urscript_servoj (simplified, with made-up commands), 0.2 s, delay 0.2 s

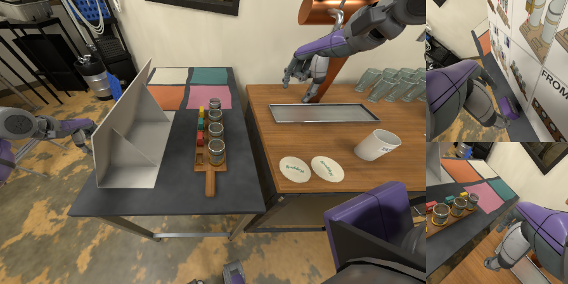R joints 155 93 -104 130 83 -82 37, 399 -344 1131, 0 0 -100, 100 0 0, 38, tips 15 10 124, 15 83 126, 7 44 74, -10 40 66. L joints 74 48 -44 88 61 -64 5, 601 255 931, 0 0 -100, -93 37 0, 41, tips 15 -9 125, 15 -85 125, 6 -44 75, -10 -40 66. Torso joints 446. Base. Head -20 50. Camera 152 -27 1326, 61 -22 -76, -34 -94 0
right: servoj([2.7015, 1.6288, -1.8142, 2.2652, 1.4457, -1.4336, 0.6478])
right: rq_move(154)
right: set_thumb([0.015, 0.010, 0.124])
right: set_index([0.015, 0.083, 0.126])
right: set_middle([0.007, 0.044, 0.074])
right: set_ring([-0.010, 0.040, 0.066])
left: servoj([1.2879, 0.8436, -0.7689, 1.5364, 1.0589, -1.1202, 0.0847])
left: rq_move(147)
left: set_thumb([0.015, -0.009, 0.125])
left: set_index([0.015, -0.085, 0.125])
left: set_middle([0.006, -0.044, 0.075])
left: set_ring([-0.010, -0.040, 0.066])
set_torso([0.446])
set_base([0.000, 0.000, 0.0000])
set_head([-0.3485, 0.8712])

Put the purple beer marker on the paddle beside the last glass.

right: servoj([2.7040, 1.6428, -1.8042, 2.2578, 1.4583, -1.4403, 0.6247])
right: rq_move(153)
right: set_thumb([0.015, 0.011, 0.124])
left: servoj([1.2832, 0.8433, -0.7694, 1.5362, 1.0553, -1.1155, 0.0856])
left: rq_move(146)
left: set_thumb([0.015, -0.008, 0.125])
left: set_index([0.015, -0.086, 0.125])
left: set_ring([-0.010, -0.040, 0.067])
set_base([0.000, 0.000, 0.0001])
set_head([-0.3488, 0.8686])
